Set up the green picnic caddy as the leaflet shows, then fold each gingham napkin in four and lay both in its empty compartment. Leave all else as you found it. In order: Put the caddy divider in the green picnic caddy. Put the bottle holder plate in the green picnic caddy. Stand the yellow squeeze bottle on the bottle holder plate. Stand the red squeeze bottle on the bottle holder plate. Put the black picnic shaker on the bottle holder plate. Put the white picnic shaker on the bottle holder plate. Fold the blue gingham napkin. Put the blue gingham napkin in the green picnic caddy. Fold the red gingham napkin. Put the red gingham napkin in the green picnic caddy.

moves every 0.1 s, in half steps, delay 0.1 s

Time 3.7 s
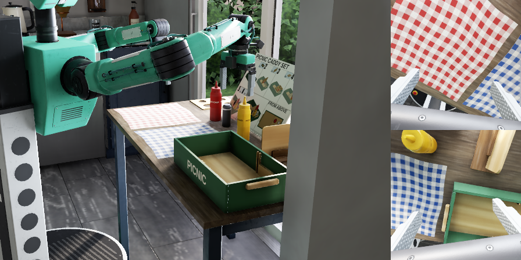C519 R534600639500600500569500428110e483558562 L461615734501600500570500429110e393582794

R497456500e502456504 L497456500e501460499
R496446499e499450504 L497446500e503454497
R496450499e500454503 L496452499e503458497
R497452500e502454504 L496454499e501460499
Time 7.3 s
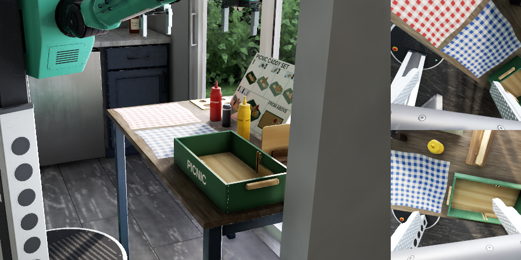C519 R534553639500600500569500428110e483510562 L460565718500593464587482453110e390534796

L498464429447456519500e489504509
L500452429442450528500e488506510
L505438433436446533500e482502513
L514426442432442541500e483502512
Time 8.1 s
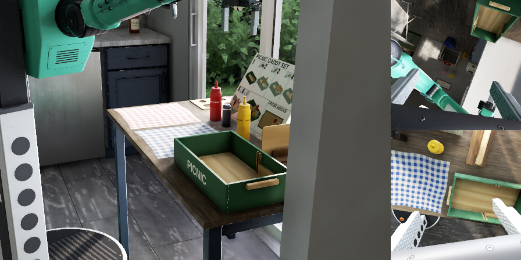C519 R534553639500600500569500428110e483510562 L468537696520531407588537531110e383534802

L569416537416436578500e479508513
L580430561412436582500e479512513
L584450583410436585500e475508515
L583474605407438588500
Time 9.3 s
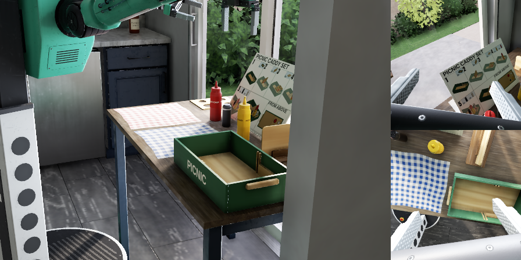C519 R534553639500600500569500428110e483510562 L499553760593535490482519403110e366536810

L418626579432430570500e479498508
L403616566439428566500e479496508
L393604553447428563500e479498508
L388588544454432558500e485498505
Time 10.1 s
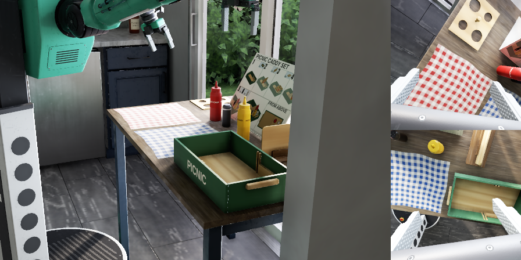C519 R534553639500600500570500428110e483511562 L456593780527596506581481444110e357536814

L415522506484460537500
L428514501487468532500
L442510501491474527500
L455506502494480521500
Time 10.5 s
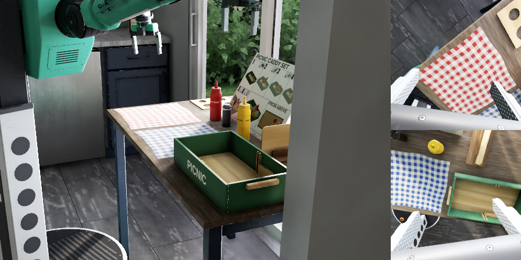C519 R534553639500600500569500428110e483511562 L443596781505600501594496465110e354536815

L467502500496486513500
L482500499497494506500
L490498499500498503500
L497498500
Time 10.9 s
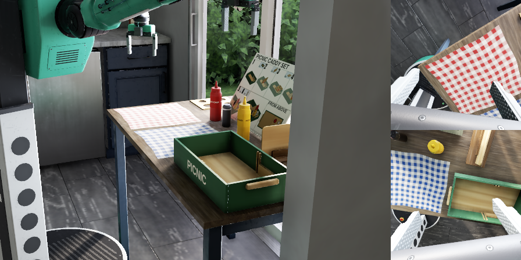C519 R534553639500600500569500428110e483511562 L440596781500600500595500470110e353536815

hold
hold
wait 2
L494498500
L494496500
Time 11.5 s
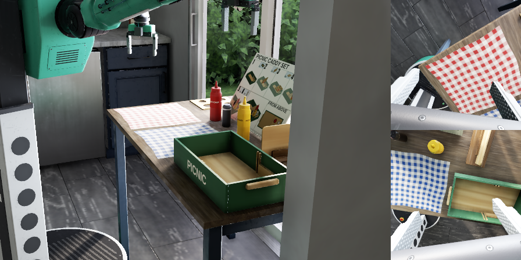C519 R534553639500600500569500428110e483511562 L440597781500600500595500470110e353535815

hold
hold
hold
R481500518
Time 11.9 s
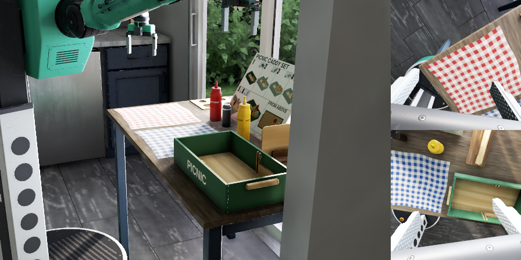C519 R534553639500600500569500428110e483511562 L439596781500600500595500470110e353535815

R463504539
R451508558
R444508568
R439510574
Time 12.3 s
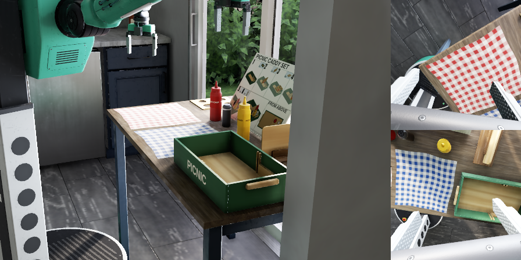C519 R525554650500600500569500428110e484503567 L439596781500600500595500470110e353535815

R438512576
R438512576
R439510574
R443508567
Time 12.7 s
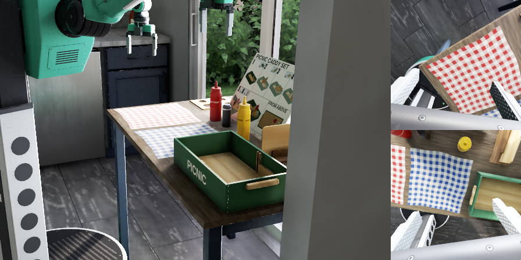C519 R513557666500600499569499428110e486492578 L440596781500600500595500470110e353535815

R450506557
R462504544 L496498499
R473502529
R486500515
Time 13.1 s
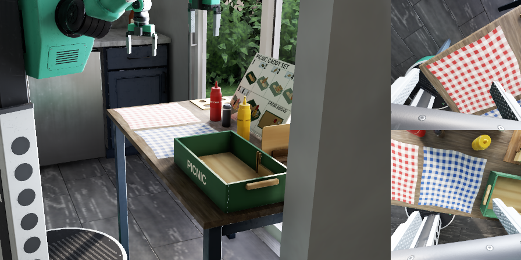C519 R505559676500600500569499428110e486485587 L439596781500600500595500470110e353535815

hold
hold
hold
hold
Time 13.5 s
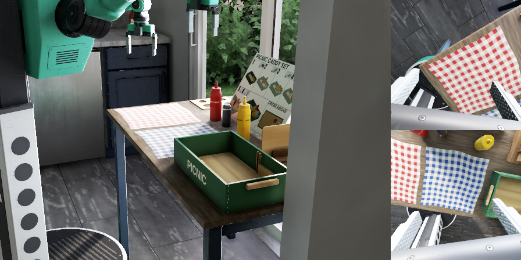C519 R505559677500600500569500428110e487485587 L439596781500600500595500470110e353535815

hold
R496496499
hold
hold
R496498499
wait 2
B502497495
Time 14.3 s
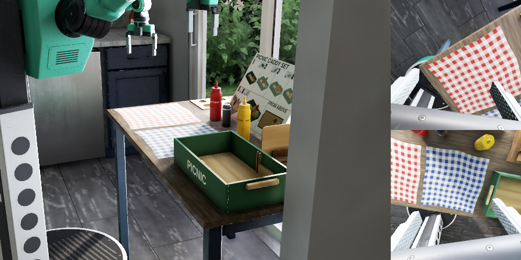C519 R505559677500600500569500428110e486485587 L439596781500600500595500470110e353535815

B505492485
B508486474
B511480464
B514475455
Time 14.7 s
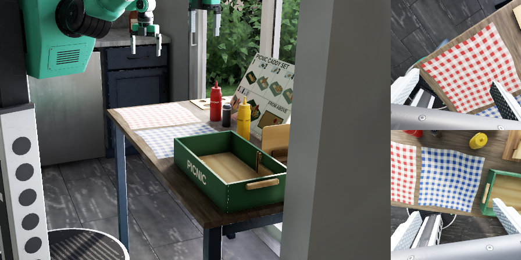C519 R511558665501600500564499423110e487485577 L453596774500600500593500463110e370535813

B516470446
B518465437
B520461430
B522458426
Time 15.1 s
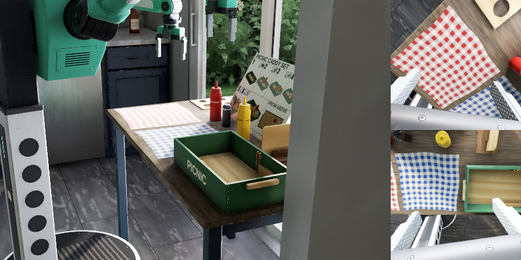C519 R523558637500600500552500414110e485485549 L482596754500600500586500449110e412535803

B522456423
B522455420
B523454417
B523456420
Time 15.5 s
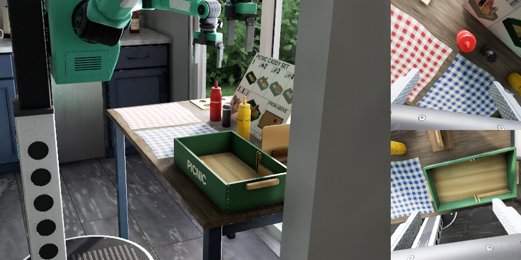C519 R533559592500600500531500405110e475485515 L520596714500600500572500431110e464535779

B522457422
B521458425
B520461431
B518466438
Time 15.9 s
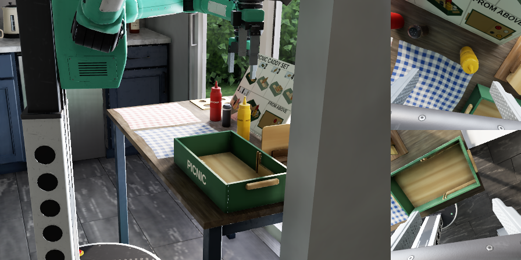C519 R531559541500600500506500400110e458485486 L549596663500600500553500415110e506535746

B516470445
B514475453
B511480464
B508486474
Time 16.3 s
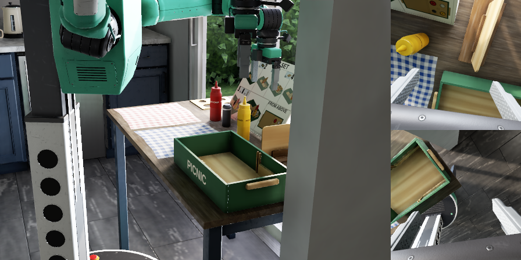C519 R524559514500600500492500400110e445485470 L560596633500600501540500408110e528535721

B505492485
hold
hold
hold
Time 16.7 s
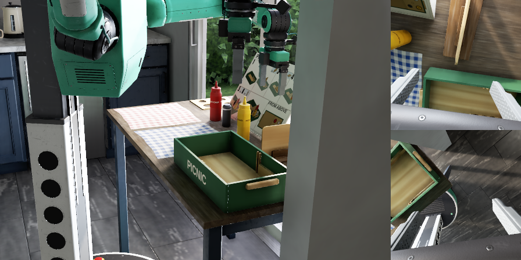C519 R523559510500600500489500401110e442485467 L561596627500600500538500407110e532535715

hold
hold
hold
hold
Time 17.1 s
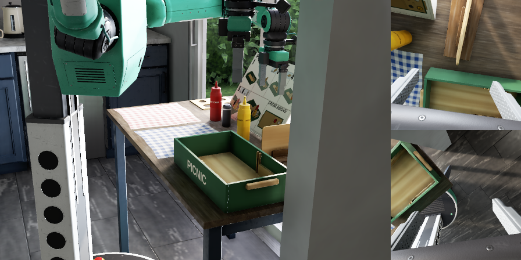C519 R523559510500600500489500401110e442485467 L561596627500600500538500407110e532535715

hold
R479506496507494496500 L512520508500500500460
R457516490514490491500 L527544512500500500460
R438526481519486488500 L539566511500500500460
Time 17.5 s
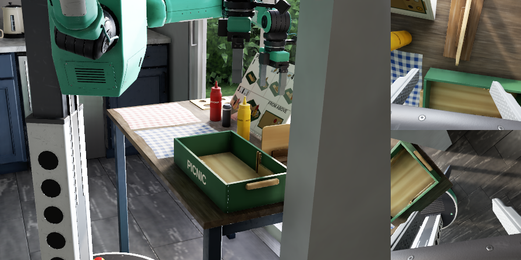C519 R520560509502600503492503400110e436492462 L563599628500600500538500407093e532538715

R431528480521482487500 L543570513500500500463
R444524486518484489500 L533558512
R463516493512490492500 L523540511
R473510497508492497500 L519530509e501512496
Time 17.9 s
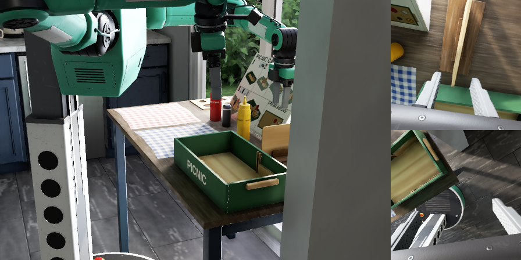C519 R508566505511598519505518402110e421523450 L572613630500600500538501407045e533545713

R474508498507492496500e509660484 L516528509e501508493
R473510497507494496500 L516524507
R469514490510494495500 L517528505
R453518486512488492500e491654530 L517540508499502499500
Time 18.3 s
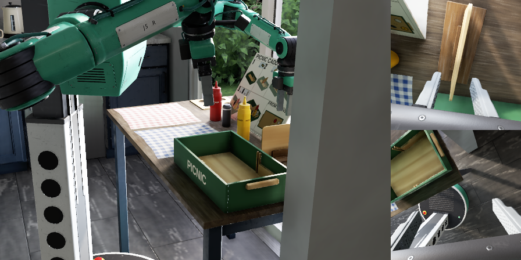C519 R503568505513596526511524404110e424560450 L576619631500600500538501407045e533547712

R436526484518484489500e455644543 L517556511
R424530481522482488500e425620551 L512562508
R420530480524480486500e408592554 L506560503
R419532479524480486500e397568555 L501554501
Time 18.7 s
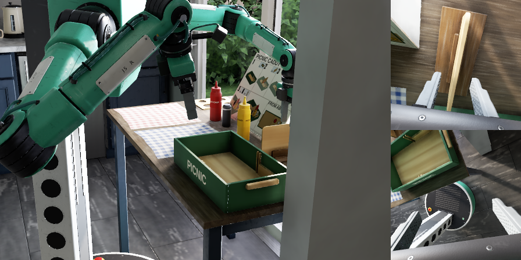C519 R491574501518590540524536410110e411588461 L579630632500600500537500407045e533554710

R420530477524480486500e392544555 L499542501
R421528479524480486500e392522555 L497522503
R420528480524478486500e390504553
R426526480524480486500e400492549
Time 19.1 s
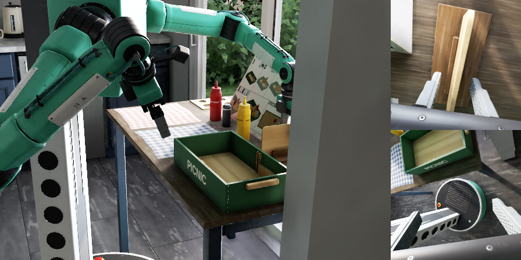C519 R472581496520577561544549424110e388595474 L579638632500600500537500407045e533557709

R433524481522482488500e412482541
R447518486517486491500e433474528
R461512491510490495500e452472516
R479506496506494497500e473478505
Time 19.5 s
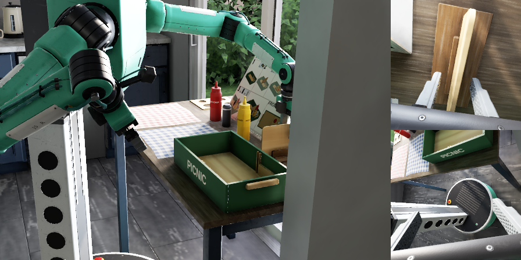C519 R461586493518567572555554436110e373591481 L579638632500600500537500407045e533557709

hold
hold
hold
hold
